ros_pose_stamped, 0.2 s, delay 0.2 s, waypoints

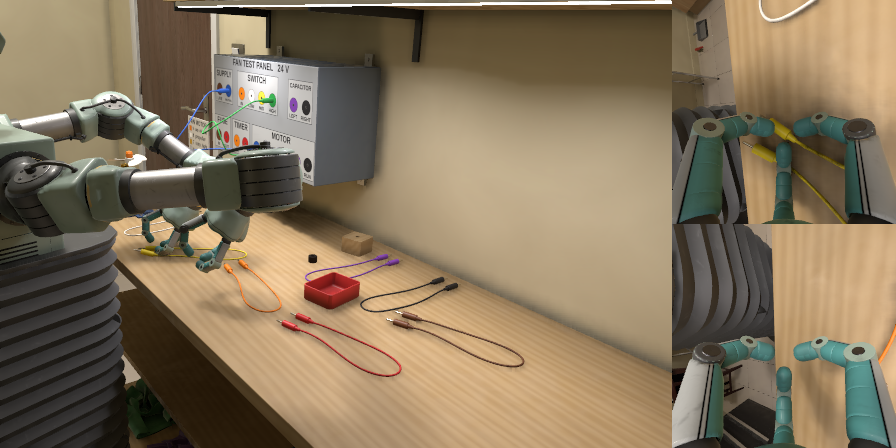R 321 -235 78, -37 48 -80, 48 -63 -61, 24, tips 0 -20 133, 17 10 133, -18 10 133. L 422 36 11, -33 50 -80, 94 15 -30, 24, tips 0 20 133, 18 -10 133, -17 -10 133. Base. Camera -398 -1107 533, 77 56 -31, 60 -80 5
right_pose: {position: {x: 0.3214, y: -0.2354, z: 0.0782}, orientation: {x: -0.898, y: -0.303, z: 0.102, w: 0.303}}
right_gripper: {position: 0.0243}
right_thumb: {thumb_x: 0.0000, thumb_y: -0.0198, thumb_z: 0.1329}
right_index: {index_x: 0.0174, index_y: 0.0103, index_z: 0.1326}
right_middle: {middle_x: -0.0176, middle_y: 0.0103, middle_z: 0.1329}
left_pose: {position: {x: 0.4223, y: 0.0362, z: 0.0106}, orientation: {x: -0.649, y: -0.693, z: -0.072, w: 0.307}}
left_gripper: {position: 0.0241}
left_thumb: {thumb_x: 0.0000, thumb_y: 0.0202, thumb_z: 0.1329}
left_index: {index_x: 0.0177, index_y: -0.0098, index_z: 0.1328}
left_middle: {middle_x: -0.0169, middle_y: -0.0099, middle_z: 0.1327}
base: {forward: 0.0000, left: 0.0000, turn_left: 0.000}

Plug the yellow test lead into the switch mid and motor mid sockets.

right_pose: {position: {x: 0.3214, y: -0.2352, z: 0.0783}, orientation: {x: -0.898, y: -0.303, z: 0.102, w: 0.302}}
right_gripper: {position: 0.0244}
right_thumb: {thumb_x: 0.0000, thumb_y: -0.0196, thumb_z: 0.1324}
right_index: {index_x: 0.0179, index_y: 0.0108, index_z: 0.1321}
right_middle: {middle_x: -0.0183, middle_y: 0.0105, middle_z: 0.1325}
left_pose: {position: {x: 0.4204, y: 0.0383, z: 0.0073}, orientation: {x: -0.648, y: -0.693, z: -0.072, w: 0.307}}
left_gripper: {position: 0.0238}
left_thumb: {thumb_x: 0.0000, thumb_y: 0.0208, thumb_z: 0.1328}
left_index: {index_x: 0.0175, index_y: -0.0096, index_z: 0.1327}
left_middle: {middle_x: -0.0166, middle_y: -0.0106, middle_z: 0.1330}
base: {forward: 0.0001, left: 0.0003, turn_left: 0.000}
